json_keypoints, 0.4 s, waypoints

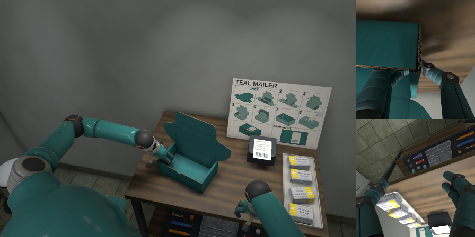R 441 -351 888, 21 -1 -98, 2 100 -1, 103, tips 0 -61 146, 12 59 147, -12 59 147. L 541 115 833, 45 -3 -89, 0 100 -3, 4, tips 0 10 145, 12 -10 146, -12 -10 146. Base. Camera -83 -446 1791, 60 46 -65, 57 -82 -6
{"right": {"points": [415.1, -349.7, 1005.7, 439.5, -412.5, 888.9, 441.9, -289.5, 888.0], "thumb": [0.0, -60.8, 145.7], "index": [11.5, 59.5, 146.6], "middle": [-11.5, 59.1, 146.7]}, "left": {"points": [486.8, 118.4, 939.9, 540.8, 126.6, 832.4, 540.7, 103.0, 833.1], "thumb": [0.0, 10.4, 144.8], "index": [11.5, -10.2, 146.4], "middle": [-11.5, -10.5, 145.9]}, "base": [0.0, 0.0, 0.000]}

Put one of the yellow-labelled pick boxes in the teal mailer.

{"right": {"points": [415.0, -350.7, 1005.2, 439.4, -413.3, 888.3, 441.8, -290.3, 887.7], "thumb": [0.0, -61.0, 145.7], "index": [11.5, 59.2, 146.4], "middle": [-11.5, 59.3, 146.6]}, "left": {"points": [486.3, 117.1, 938.9, 540.2, 123.7, 831.5, 540.2, 103.7, 832.1], "thumb": [0.0, -7.7, 135.8], "index": [11.5, 6.2, 139.6], "middle": [-11.5, 3.8, 140.1]}, "base": [4.5, -63.7, 0.076]}
